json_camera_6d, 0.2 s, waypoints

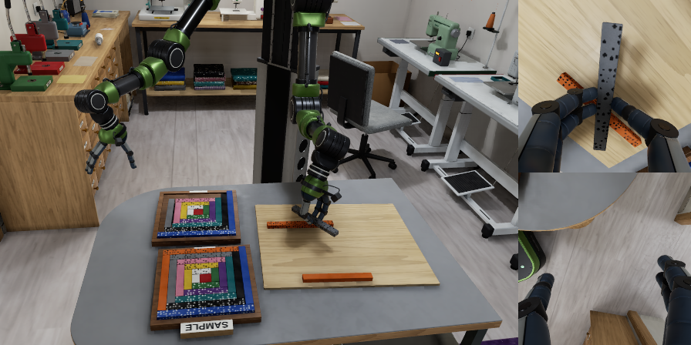R -496 -20 1394, -16 92 37, -79 10 -60, 126, tips 0 -75 146, 12 74 147, -12 74 147. L 163 134 1231, 6 81 58, -74 43 -53, 15, tips 0 16 145, 12 -16 146, -12 -16 146. Base. Camera 828, 4 -85 -52
{"right": {"position": [-0.496, -0.020, 1.394], "rotation": [0.589, 0.387, -0.710, -0.792, 0.100, -0.603], "gripper": 0.126, "thumb": [0.000, -0.075, 0.146], "index": [0.012, 0.074, 0.147], "middle": [-0.012, 0.074, 0.147]}, "left": {"position": [0.163, 0.134, 1.231], "rotation": [0.674, 0.395, -0.624, -0.736, 0.427, -0.526], "gripper": 0.015, "thumb": [0.000, 0.016, 0.145], "index": [0.012, -0.016, 0.146], "middle": [-0.012, -0.016, 0.146]}, "base": [0.000, 0.000, 0.000]}

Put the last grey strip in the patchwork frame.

{"right": {"position": [-0.496, -0.020, 1.394], "rotation": [0.589, 0.386, -0.710, -0.792, 0.099, -0.603], "gripper": 0.126, "thumb": [0.000, -0.075, 0.146], "index": [0.012, 0.074, 0.147], "middle": [-0.012, 0.074, 0.147]}, "left": {"position": [0.083, 0.113, 1.260], "rotation": [0.282, 0.507, -0.815, -0.951, 0.257, -0.169], "gripper": 0.001, "thumb": [0.000, 0.008, 0.142], "index": [0.012, -0.010, 0.144], "middle": [-0.012, -0.008, 0.144]}, "base": [0.000, 0.000, 0.000]}
